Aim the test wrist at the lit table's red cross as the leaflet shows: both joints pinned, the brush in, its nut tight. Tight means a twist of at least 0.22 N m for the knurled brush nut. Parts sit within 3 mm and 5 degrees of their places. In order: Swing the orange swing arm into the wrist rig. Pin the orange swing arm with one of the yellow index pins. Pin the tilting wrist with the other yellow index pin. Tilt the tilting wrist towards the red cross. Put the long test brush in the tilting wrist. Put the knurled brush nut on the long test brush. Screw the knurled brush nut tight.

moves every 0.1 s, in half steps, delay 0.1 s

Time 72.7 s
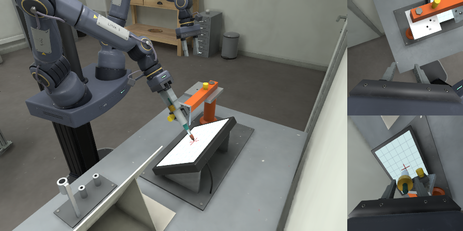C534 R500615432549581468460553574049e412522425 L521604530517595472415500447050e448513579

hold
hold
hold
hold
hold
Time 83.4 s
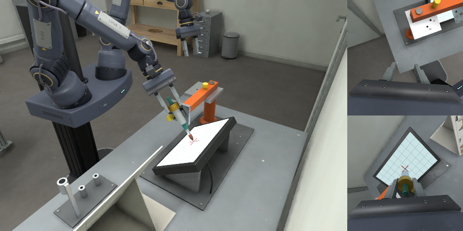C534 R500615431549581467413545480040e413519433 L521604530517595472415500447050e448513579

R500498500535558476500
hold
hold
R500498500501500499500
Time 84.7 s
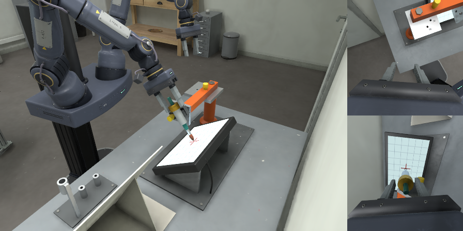C534 R501616431549581468423557529052e413518434 L521604530517595472415500447050e448513579

R473458515
R459440524501496501500
R443432528506492506500
R429432528508486511500
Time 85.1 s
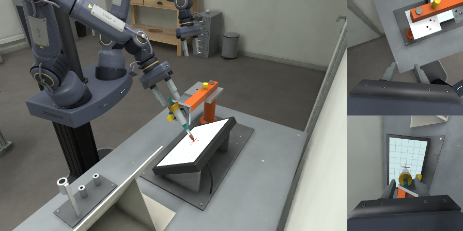C534 R496608434549581469423557528052e406515435 L521604530517595472415500447050e448513579

R422440524513480516500
R418452520511480517500
R417460515513480516500
R425472510511482514500
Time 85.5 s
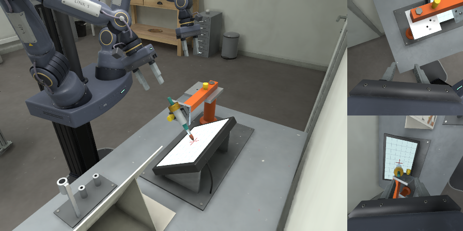C534 R481596439544587480415548522052e385512435 L521604530517595472415500447050e448513579

R436480507508486511500
R449488506507490510500
R460490503506492509500
R477492500
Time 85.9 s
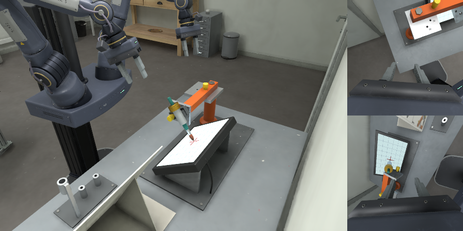C534 R467591441539592490410540516052e371511438 L521604530517595472415500447050e448513578

R490496501
hold
hold
hold
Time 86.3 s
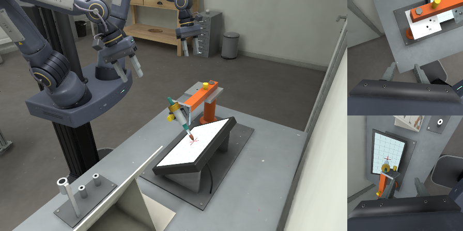C534 R465591441537593492408537515052e369511439 L521604530517595472415500447050e448513578

hold
hold
hold
hold
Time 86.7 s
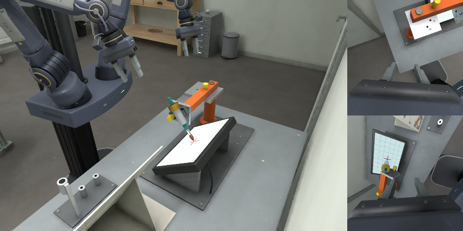C534 R465591441537593492408537515052e369511439 L521603530517595472415500447050e448513579

hold
hold
hold
hold
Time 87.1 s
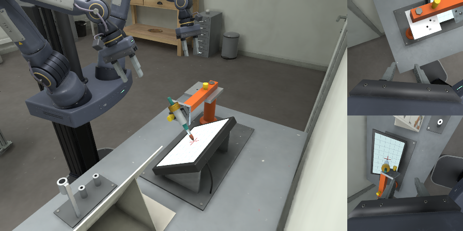C534 R465591441537593492408537515052e369511439 L521603530517595472415500447050e448513579

done
